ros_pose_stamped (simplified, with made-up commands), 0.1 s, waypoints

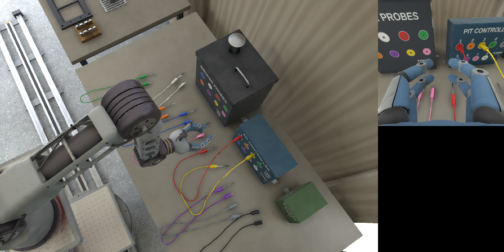R 744 31 134, 94 -5 -34, -5 -100 1, 30, tips 18 -23 147, 18 23 147, -18 23 147, -18 -23 147. Base. Camera 538 -224 1175, 16 29 -95, 88 -47 0
pose: {position: {x: 0.7441, y: 0.0312, z: 0.1338}, orientation: {x: 0.819, y: -0.020, z: 0.573, w: 0.018}}
gripper: {position: 0.0298}
thumb: {thumb_x: 0.0184, thumb_y: -0.0227, thumb_z: 0.1467}
index: {index_x: 0.0184, index_y: 0.0231, index_z: 0.1466}
middle: {middle_x: -0.0184, middle_y: 0.0229, middle_z: 0.1467}
ring: {ring_x: -0.0184, ring_y: -0.0232, ring_z: 0.1468}
base: {forward: 0.0000, left: 0.0000, turn_left: 0.000}

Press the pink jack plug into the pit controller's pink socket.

pose: {position: {x: 0.7362, y: 0.0605, z: 0.0811}, orientation: {x: 0.820, y: -0.015, z: 0.572, w: 0.014}}
thumb: {thumb_x: 0.0184, thumb_y: -0.0224, thumb_z: 0.1468}
index: {index_x: 0.0184, index_y: 0.0226, index_z: 0.1469}
middle: {middle_x: -0.0184, middle_y: 0.0230, middle_z: 0.1463}
ring: {ring_x: -0.0184, ring_y: -0.0228, ring_z: 0.1463}
base: {forward: -0.0001, left: 0.0001, turn_left: -0.001}
